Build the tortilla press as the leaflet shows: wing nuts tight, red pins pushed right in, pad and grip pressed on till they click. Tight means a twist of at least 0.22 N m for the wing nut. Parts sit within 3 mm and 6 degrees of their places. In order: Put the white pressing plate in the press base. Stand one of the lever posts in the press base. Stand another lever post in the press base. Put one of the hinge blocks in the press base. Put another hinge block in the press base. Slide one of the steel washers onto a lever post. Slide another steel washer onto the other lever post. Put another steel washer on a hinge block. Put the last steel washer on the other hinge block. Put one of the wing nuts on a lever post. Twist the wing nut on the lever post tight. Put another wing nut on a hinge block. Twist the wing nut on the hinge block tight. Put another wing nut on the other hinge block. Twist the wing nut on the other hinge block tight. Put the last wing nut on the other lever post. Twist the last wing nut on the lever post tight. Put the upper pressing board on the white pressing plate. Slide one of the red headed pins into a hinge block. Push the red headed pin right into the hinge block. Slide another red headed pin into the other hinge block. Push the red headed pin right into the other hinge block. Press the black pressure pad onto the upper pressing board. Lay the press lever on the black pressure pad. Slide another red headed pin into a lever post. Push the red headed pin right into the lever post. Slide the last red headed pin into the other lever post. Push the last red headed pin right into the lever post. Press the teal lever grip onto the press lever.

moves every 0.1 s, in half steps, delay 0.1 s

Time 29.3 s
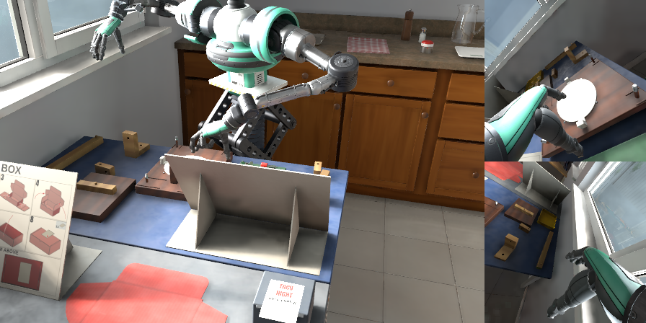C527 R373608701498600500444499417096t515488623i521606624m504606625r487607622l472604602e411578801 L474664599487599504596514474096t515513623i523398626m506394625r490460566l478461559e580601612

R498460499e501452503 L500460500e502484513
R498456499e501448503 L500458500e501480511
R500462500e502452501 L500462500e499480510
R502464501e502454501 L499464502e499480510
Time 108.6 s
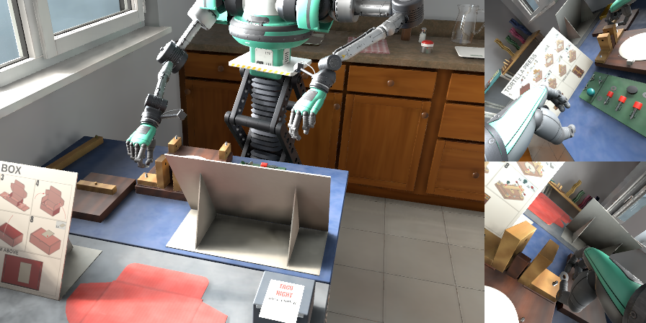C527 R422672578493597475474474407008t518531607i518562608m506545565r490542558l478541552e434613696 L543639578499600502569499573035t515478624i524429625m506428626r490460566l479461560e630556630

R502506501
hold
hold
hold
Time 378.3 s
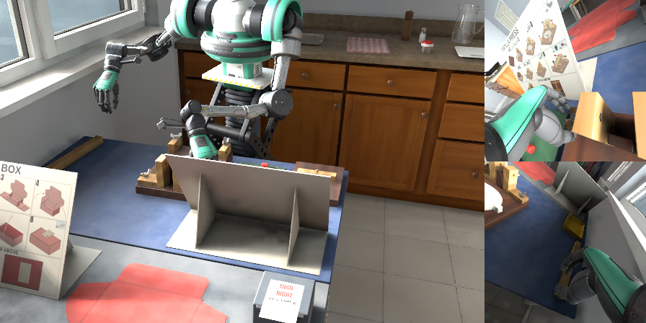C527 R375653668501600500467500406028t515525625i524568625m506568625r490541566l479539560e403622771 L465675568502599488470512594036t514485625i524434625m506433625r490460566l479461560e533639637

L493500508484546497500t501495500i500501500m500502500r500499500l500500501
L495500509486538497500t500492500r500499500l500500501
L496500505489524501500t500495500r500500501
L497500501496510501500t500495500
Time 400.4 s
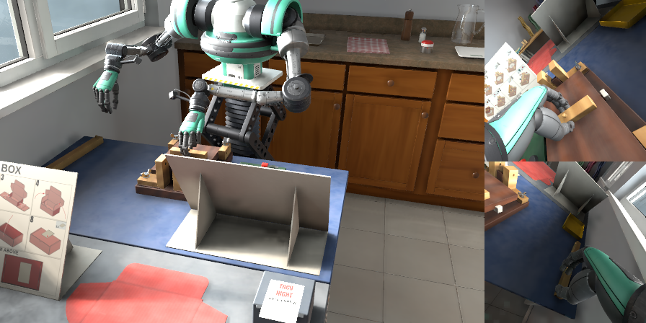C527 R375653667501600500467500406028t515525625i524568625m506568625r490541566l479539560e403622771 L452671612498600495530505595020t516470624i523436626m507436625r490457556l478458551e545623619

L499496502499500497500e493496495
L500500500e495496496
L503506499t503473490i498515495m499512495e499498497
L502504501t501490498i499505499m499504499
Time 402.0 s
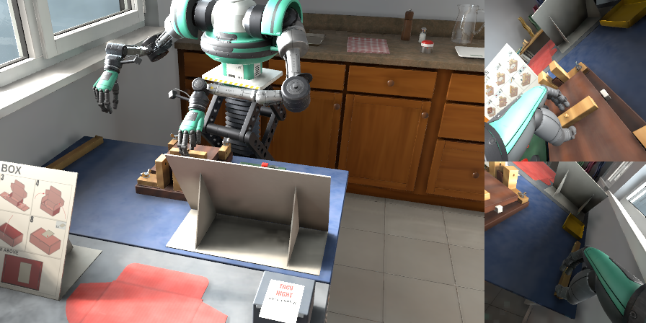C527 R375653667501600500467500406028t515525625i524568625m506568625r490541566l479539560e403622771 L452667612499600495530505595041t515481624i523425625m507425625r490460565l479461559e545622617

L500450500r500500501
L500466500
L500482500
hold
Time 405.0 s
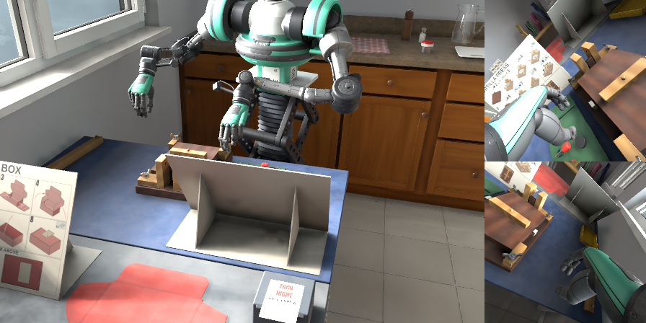C527 R410653657501600500467500406028t515525625i524568625m506568625r490541566l479539560e438622761 L489660602498600495552505585041t515481624i523425625m507425625r490460566l479461560e588617605

L526508505503576499500
L526508505503578499500t500498500i500503500m499503500e578444495
L524508504502580501500t500496500i500505500m499505500e565440495
L524508504502580501500t500496500i500505500m500505500
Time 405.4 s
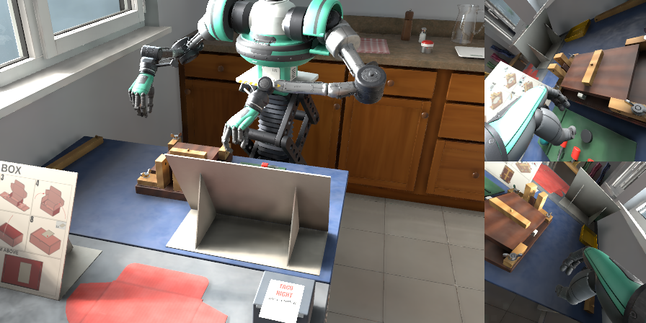C527 R410653657501600500467500406028t515525625i524568625m506568625r490541566l479539560e438622761 L495662603496600497590505543036t515479624i523428625m506428625r490460566l479461560e604606604

L527508503504580499500t500496500i500505500m500505500
L525508502503580499500t500497500i500504500m500504500
L523506502503580499500t500497500
L522506503503580499500t500501500i500501500
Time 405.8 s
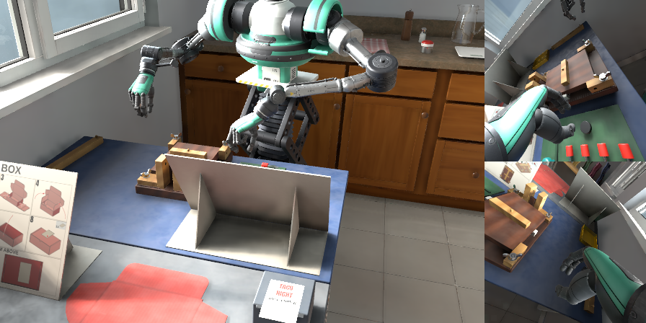C527 R411653657500600500467500406028t515525625i524568625m506568625r490541566l479539560e438622761 L500664604496600500599504486027t515475624i523434625m506433625r490460566l479461560e608598603

L522508503503578499500t500494499i500504499m500504499r500500499l500500499
L524508504503580499500t500499500i501500500m500501500r500501500l501500500
L523508506503580499500t500496499i500502499m500502499r500500499l501500500
L523508506501580498500t500500501i500498500m500498500r500500501l500500501
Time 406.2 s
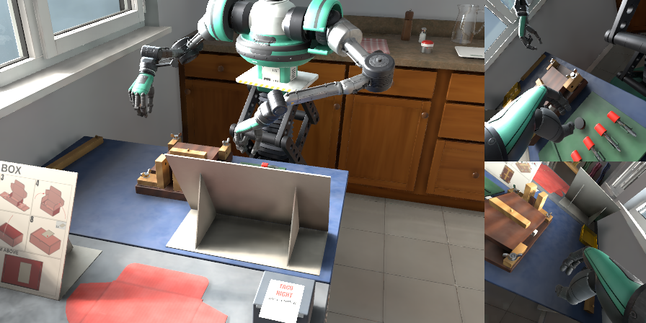C527 R411653657500600500467500406028t515525625i524568625m506568625r490541566l479539560e438622761 L505666605497600502575504434022t515472624i524435625m506436625r490460566l479461559e603600601

L521508505501580498500
L521508505501582498500e446506485
L523508506499582497500e446502485
L523512506499580497500e447502488
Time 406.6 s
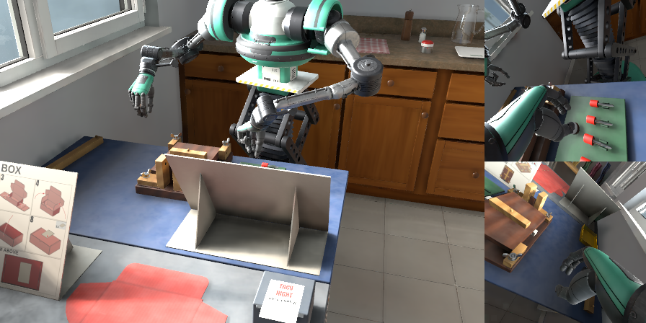C527 R410653657500600500467500406028t515525625i524568625m506568625r490541566l479539560e438622761 L510668606497600502525503403024t515472625i524434625m506434625r490460567l479461560e593601598

L523522506499576497500
L520532505499568497500
L516542503499550497500
L510546501499530497500
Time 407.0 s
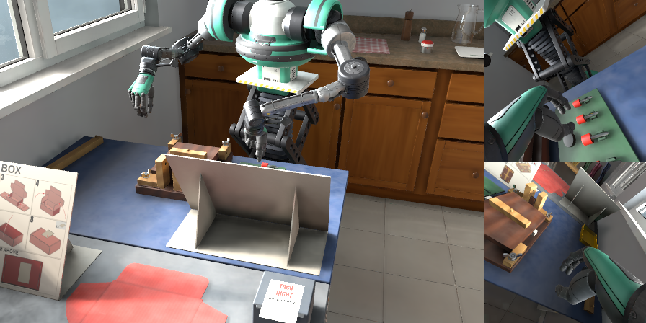C527 R410653657500600500467500406028t515525625i524568625m506568625r490541566l479539560e438622761 L514675607498600502477502403024t515472625i524434625m506434625r490460567l479461560e584604597

L506534502499514497500
L501518503
L500508500
hold
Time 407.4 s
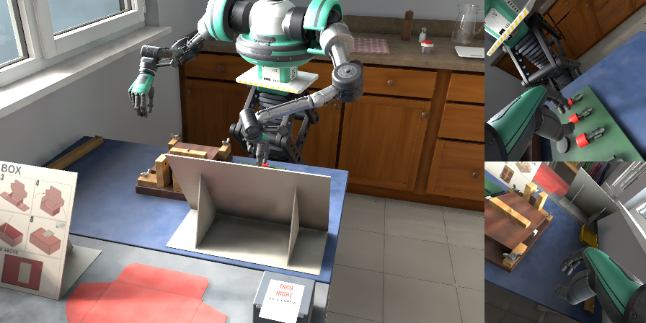C527 R410653657500600500467500406028t515525625i524568625m506568625r490541566l479539560e438622761 L515680607499600502471501404024t515472625i524434625m506434625r490460567l479461560e582606598

hold
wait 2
L503512499499502502500
L503524499
L502528501499502502500
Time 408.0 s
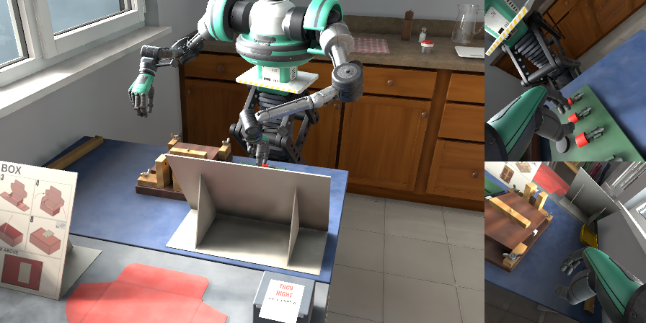C527 R410653657501600500467500406028t515525625i524568625m506568625r490541566l479539560e438622761 L515682607499600501470501405024t515472625i524434625m506434625r490460567l479461560e581607598

L502522501
L502516501
L500510500
hold
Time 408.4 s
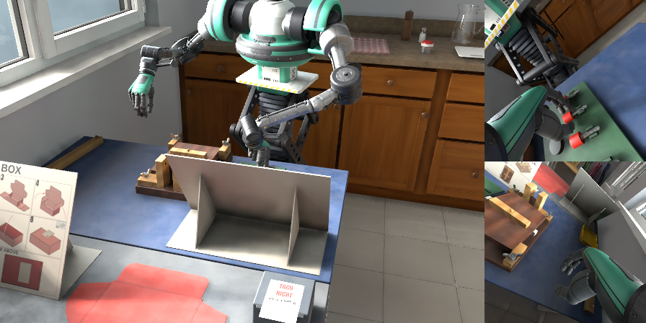C527 R410653657501600500467500406028t515525625i524568625m506568625r490541566l479539560e438622761 L515687607498600501470501405024t515472625i524434625m506434625r490460567l479461560e581609599

hold
Lt500496500i500501501m500502501
Lt500494500i500504501m500504501
Lt500494500i500505500m500505500
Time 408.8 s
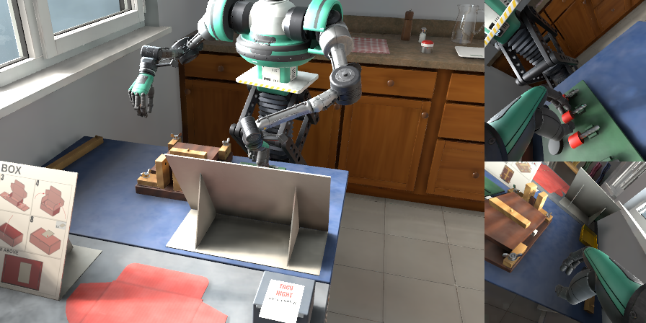C527 R410653657501600500467500406028t515525625i524568625m506568625r490541566l479539560e438622761 L515687607498600501470501405019t515469625i524435626m506436626r490460567l479461560e581609599

Lt500497500i500507500m500506500
Lt500495498i500504499m500503499r500500499l500500499
Lt501486495i499506498m500505497r500500497l500500498
Lt502477492i498509496m499508495l501500497
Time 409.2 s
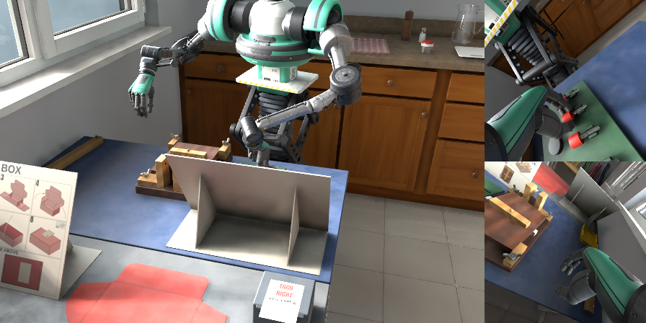C527 R410653657501600500467500406028t515525625i524568625m506568625r490541566l479539560e438622761 L515687607498600501470501405016t515469625i524438626m506438626r490460565l478461559e581609599

Lt502477491i498511496m499510495r500500497
Lt502478492r500500497l501499497
Lm500510496r500500497
Lr500500497l500500498
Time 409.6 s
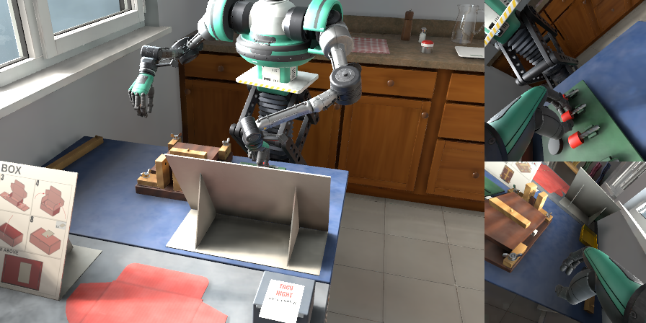C527 R410653657501600500467500406028t515525625i524568625m506568625r490541566l479539560e438622761 L515687607498600501470501405014t515467624i524438626m506438625r490460561l479460555e581609599

Lr500500497l500500498
hold
L500496500r500499497l500499498
L499476502500496500500e506486494
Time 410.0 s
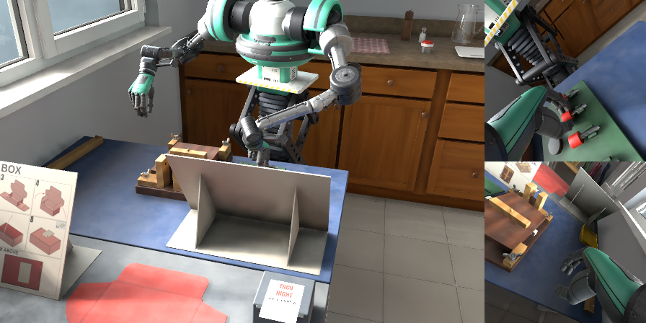C527 R410653657501600500467500406028t515525625i524568625m506568625r490541566l479539560e438622761 L515687607498600501470501405014t515467624i524438626m506438625r490460558l479460553e581608599

L499454502500488500500e516478491
L496446505500472500500r500499499l500499499e530476493
L491452507502452501500
L490468511502436501500
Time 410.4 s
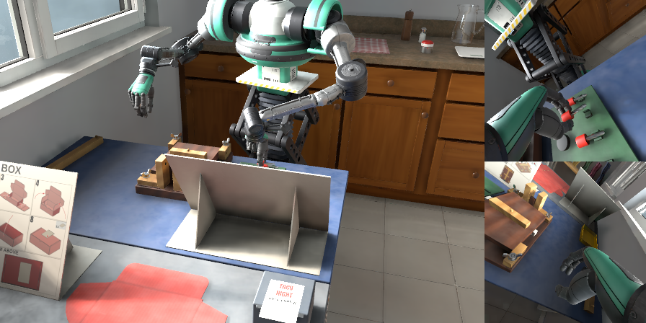C527 R410653657501600500467500406028t515525625i524568625m506568625r490541566l479539560e438622761 L514677608498600501490501401014t515467624i524438626m506438625r490459557l478459551e587604598

L488482511502428501500r499499499
L488488511502424501500
L487492512502424501500
L487494512500424500500
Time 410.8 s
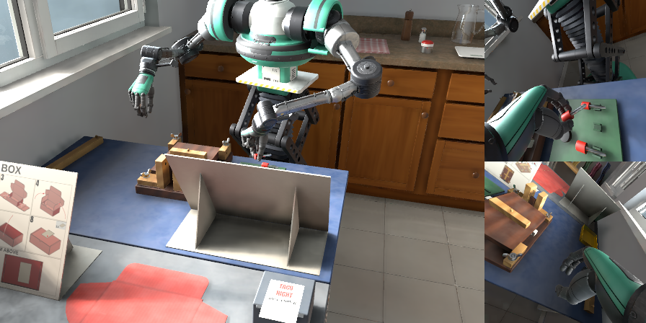C527 R411653657501600500467500406028t515525625i524568625m506568625r490541566l479539560e438622761 L511673610498600501544502410014t515467624i524438626m506438625r490458556l478458551e599603600

L487494512500422500500e552484514
L485494512501422503500e548480514
L485492512501424503500
L487492514499424502500
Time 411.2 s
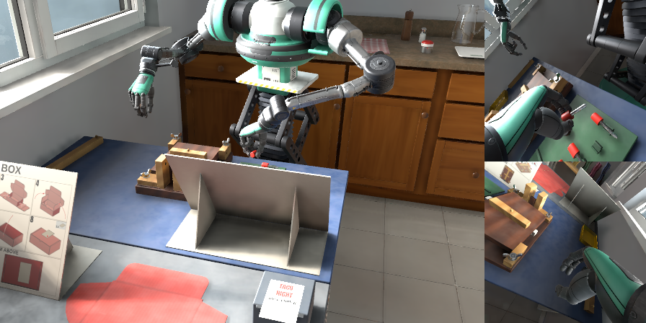C527 R410653657500600500467500406028t515525625i524568625m506568625r490541566l479539560e438622761 L508672613499600502585502448014t515467624i524438626m506438625r490458556l478458551e609600604

L487496514500424500500
L487494514500424500500
L487494512500426500500
L487494512499426502500
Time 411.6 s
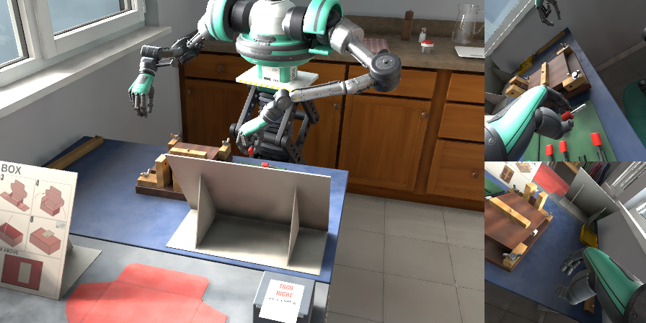C527 R410653657501600500467500406028t515525625i524568625m506568625r490541566l479539560e438622761 L506671616499600502600501501014t515467624i524438626m506438625r490458556l478458551e613601606

L485494512497424501500
L483492511497422501500
L483492511497422501500
L485494512498422499500
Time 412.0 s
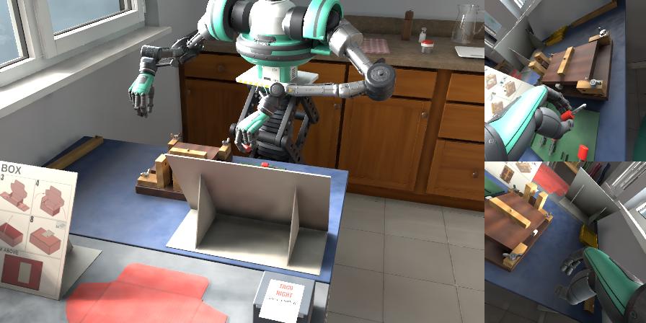C527 R411653657501600500467500406028t515525625i524568625m506568625r490541566l479539560e438622761 L502669618498600502584501555014t515467624i524438626m506438625r490458556l478458551e608612609

L485496512500422500500e430568514
L485506512500426500500e424566518
L488520511499432497500e426562525
L492534510499450497500
